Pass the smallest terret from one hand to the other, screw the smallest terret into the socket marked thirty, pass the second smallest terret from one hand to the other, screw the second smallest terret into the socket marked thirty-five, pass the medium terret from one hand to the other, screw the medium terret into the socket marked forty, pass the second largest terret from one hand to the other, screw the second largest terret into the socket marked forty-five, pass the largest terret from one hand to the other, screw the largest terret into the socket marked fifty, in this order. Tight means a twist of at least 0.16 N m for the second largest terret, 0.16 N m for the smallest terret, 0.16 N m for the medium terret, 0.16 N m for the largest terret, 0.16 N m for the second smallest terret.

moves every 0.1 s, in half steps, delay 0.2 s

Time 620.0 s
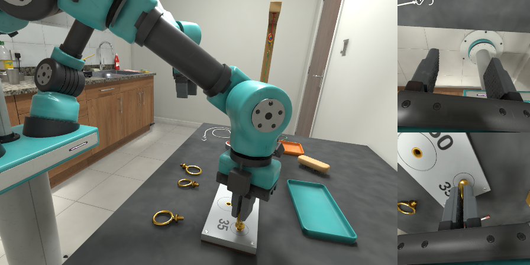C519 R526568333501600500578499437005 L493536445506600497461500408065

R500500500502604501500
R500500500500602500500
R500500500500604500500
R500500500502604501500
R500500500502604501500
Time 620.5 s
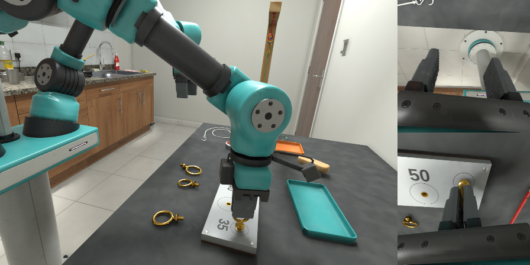C519 R526568333501600500490500401005 L493536445506600497461500408065

R500500500499606502500
R500500500501604503500
R500500500502606501500
R500500500502604501500
R500498500502606501500
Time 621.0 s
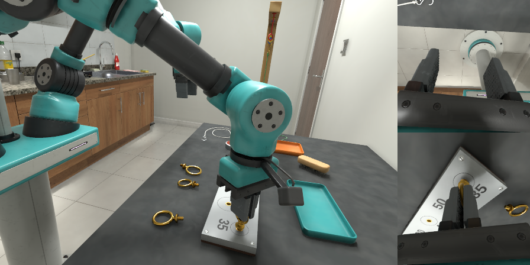C519 R526568333500600499411500454005 L493536445506600497461500408065

R500498500502604501500
R500498500502604501500
R500498500502604501500
R500498500500604500500
R500498500500604500523
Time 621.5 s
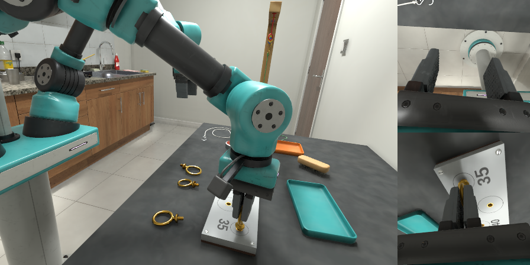C519 R526568333500600500414500550005 L493536445506600497461500408065

R500498500500578500500
R500500500500540500500
R500502500500514500500
hold
R500500500
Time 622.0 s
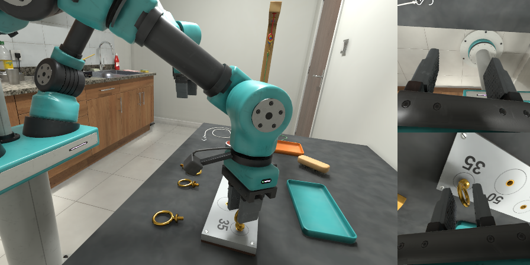C519 R526568333500600500464500593028 L493536445506600497461500408065

hold
R500500500500500500515
R500500500500472500500
R500500500500430500500
R500500500500404500500
R500500500500396500500
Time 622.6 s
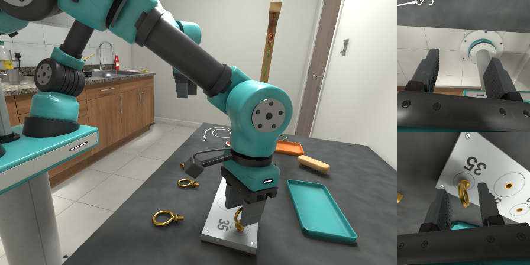C519 R526568333500600500450500587043 L493536445506600497461500408065

R500500500500394500500
R500500500500396500500
R500500500500398500500
R500500500502396501500
R500500500502396501500
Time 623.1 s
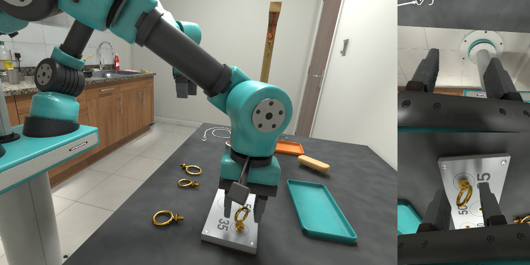C519 R526568333500600499400500506043 L493536445506600497461500408065

R500500500501396498500
R500500500501396498500
R500500500500396500500
R500500500500396500500
R500500500500396500500
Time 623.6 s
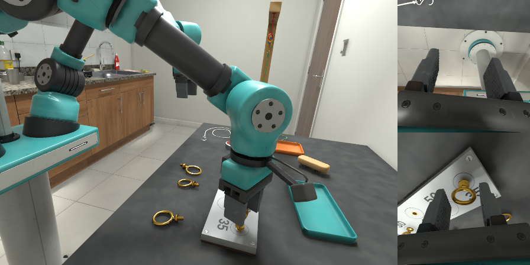C519 R526568333500600500440500420043 L493536445506600497461500408065

R500500500500394500500
R500500500501396498500
R500500500501396498500
R500500500500396500500
R500500500500396500500
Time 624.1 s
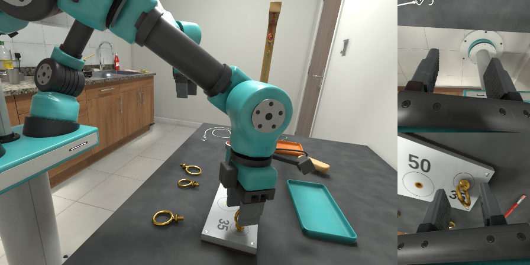C519 R526568333500600500535500406043 L493536445506600497461500408065

R500500500500394500500
R500500500501394498500
R500500500501398498500
R500500500498398499500
R500500500498396499500
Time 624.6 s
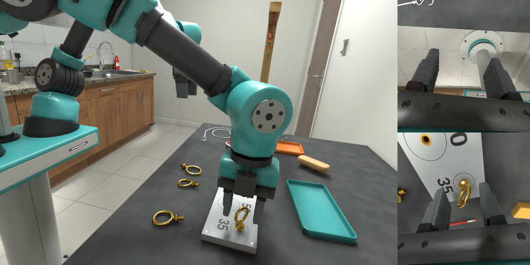C519 R526568333500600501598500479043 L493536445506600497461500408065

R500500500500396500500
R500500500500396500500
R500500500500398500500
R500500500501396498500
R500500500503394499500
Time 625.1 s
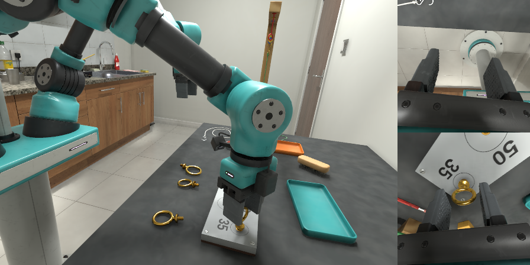C519 R526568333500600499571500570043 L493536445506600497461500408065

R500500500500408500460
R500502500500444500460
R500502500500478500460
R500500500500494500467
R500500500
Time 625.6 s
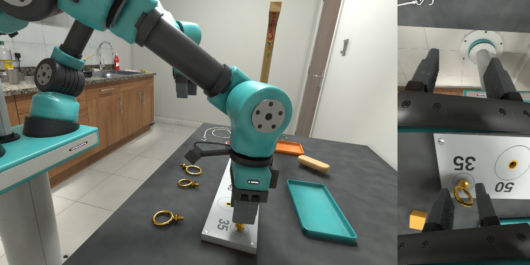C519 R526568333500600500504500600029 L493536445506600497461500408065

hold
hold
hold
hold
R500500500500544500500
R500500500500588500500
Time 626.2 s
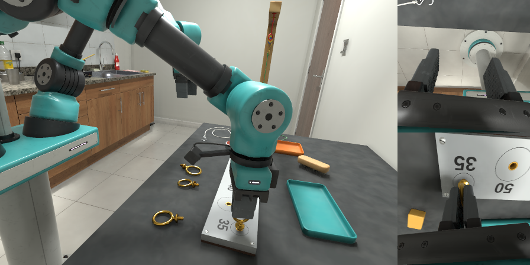C519 R526568333500600500502500600005 L493536445506600497461500408065

R500500500500602500500
R500500500500606500500
R500500500499606502500
R500500500499604502500
R500500500500604500500
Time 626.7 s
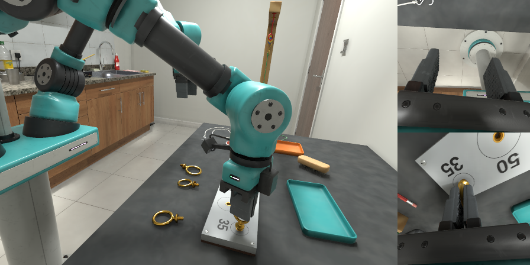C519 R526568333501600500569500573005 L493536445506600497461500408065

R500500500500604500500
R500500500502604501500
R500500500502604501500
R500500500500606500500
R500500500500606500500
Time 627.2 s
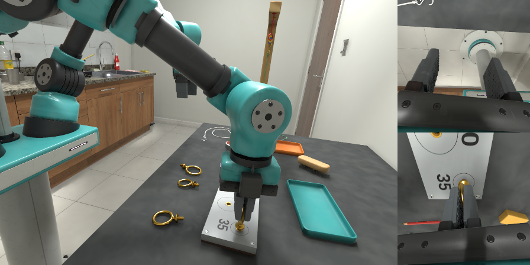C519 R526568333501600500598499482005 L493536445506600497461500408065

R500500500502604501500
R500500500502604501500
R500500500500604500500
R500500500500606500500
R500500500502606501500
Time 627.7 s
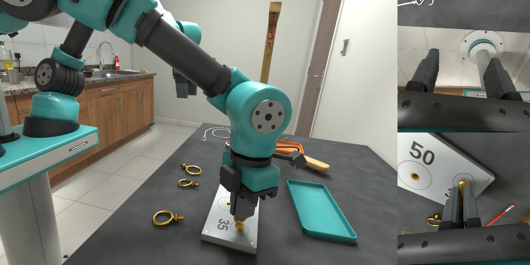C519 R526569333501600500539500408005 L493536445506600497461500408065

R500500500502602501500
R500500500499604502500
R500500500499606502500
R500498500502604501500
R500498500502604501500
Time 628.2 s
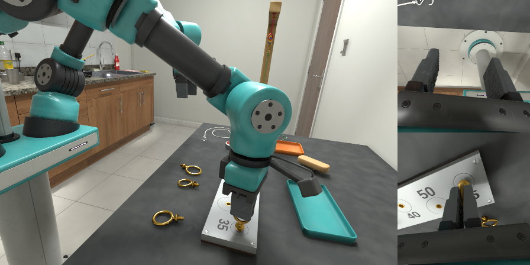C519 R526569333500600499443500418005 L493536445506600497461500408065

R500498500502604501500
R500498500502604501500
R500498500502604501500
R500498500502604501500
R500498500502606501500
